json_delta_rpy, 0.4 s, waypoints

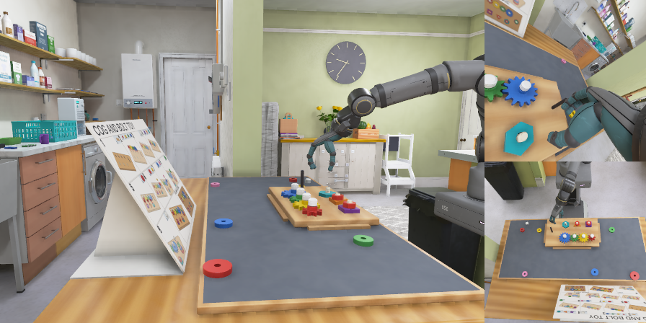R 583 -49 112, 0 0 -100, 67 -75 0, 45, tips 12 10 104, 18 68 105, 3 68 105. Base. Camera 913 880 265, -10 -98 -14, -100 10 1

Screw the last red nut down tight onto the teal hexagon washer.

{"arm": {"position": {"x": 10.1, "y": -156.1, "z": -3.9}, "rotation": {"roll": -0.1, "pitch": -0.1, "yaw": 20.7}, "thumb": {"thumb_x": 0.2, "thumb_y": -0.1, "thumb_z": 0.0}, "index": {"index_x": 0.0, "index_y": -0.2, "index_z": 0.0}, "middle": {"middle_x": 0.1, "middle_y": -0.6, "middle_z": 0.0}}, "base": {"forward": 0.2, "left": -0.1, "turn_left": 0.0}}
